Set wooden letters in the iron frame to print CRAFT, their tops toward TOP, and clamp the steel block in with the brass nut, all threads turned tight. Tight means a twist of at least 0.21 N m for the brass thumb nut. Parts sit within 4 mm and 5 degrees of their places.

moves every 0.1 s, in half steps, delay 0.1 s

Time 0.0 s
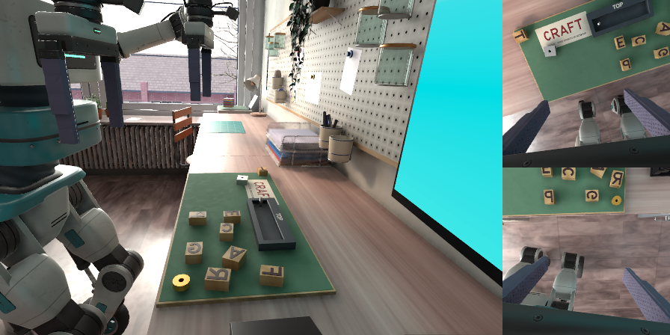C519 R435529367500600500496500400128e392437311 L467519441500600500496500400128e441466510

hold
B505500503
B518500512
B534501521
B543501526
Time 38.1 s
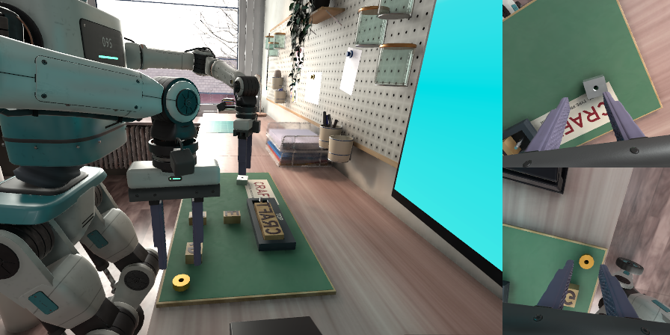C519 R474579346500600500403500477044e425497291 L497579466501600500516500599058e455493524

L494502519501486503500
L499500506502496501500
hold
hold
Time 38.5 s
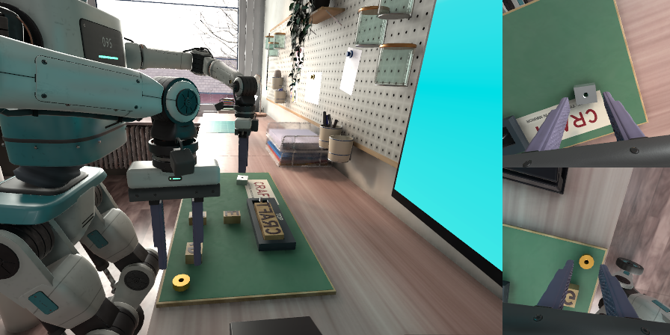C519 R475579346500600500403500477044e425497291 L496579470500600500506500600058e452493528

L500518500
L501534498
L501540498
L500536500
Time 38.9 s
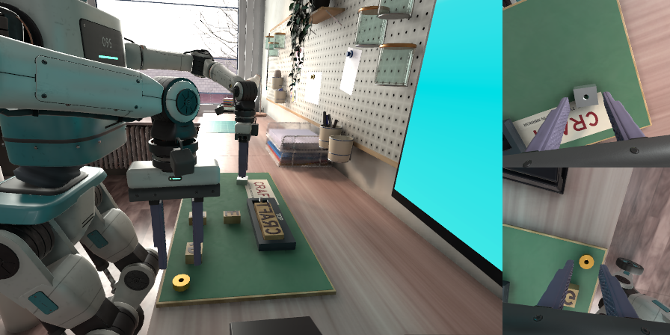C519 R475579346500600500403500477044e425497291 L496584470500600500507500600058e452495527

L500526500
L500514500500500500476
L500506500
hold
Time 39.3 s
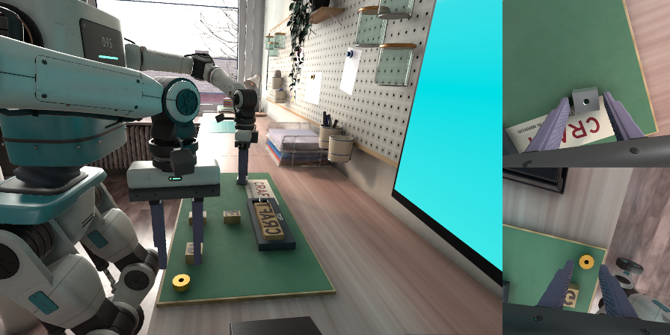C519 R475579346500600500403500477044e425497291 L496588470500600500507500600058e453498526

hold
hold
hold
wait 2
L500480500
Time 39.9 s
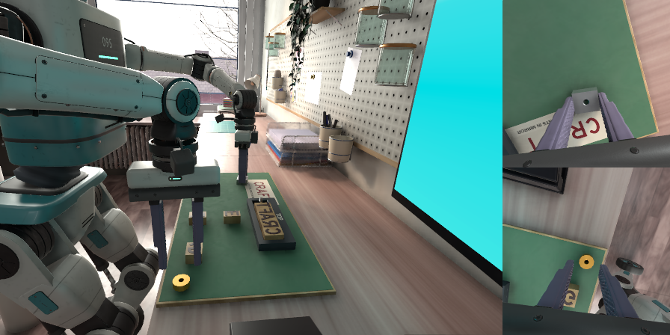C519 R475579346500600500403500477044e425497291 L496589470500600500507500600042e453498526

L502460496500504500500
L508438477500518500500
L513430452500538500500
L526452420500564500500
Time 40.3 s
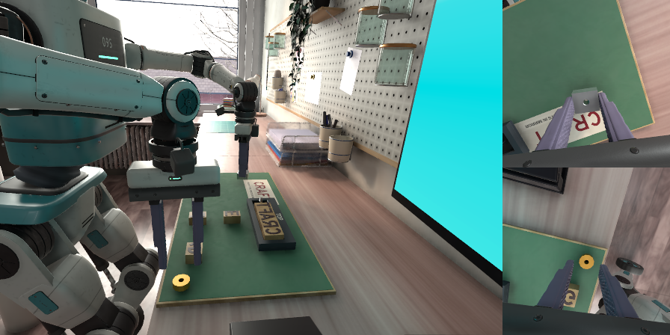C519 R474579346500600500403500477044e425497291 L497581468500600500513500599042e453495526

L533486395500584500500
L536504381500594500500
L536504381501596498500
L534504384499594497500
